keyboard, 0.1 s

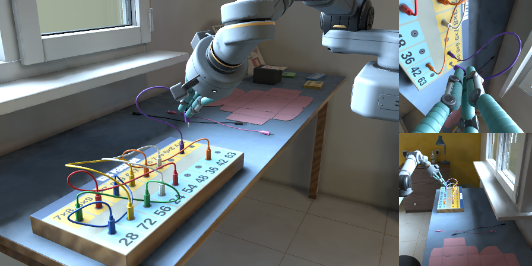R -24 240 799, -33 66 68, -94 -30 -16, 7. Camera 430, 0 35 94, 100 0 0

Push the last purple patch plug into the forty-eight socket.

> d3 f18 s10 e2 j2 x7
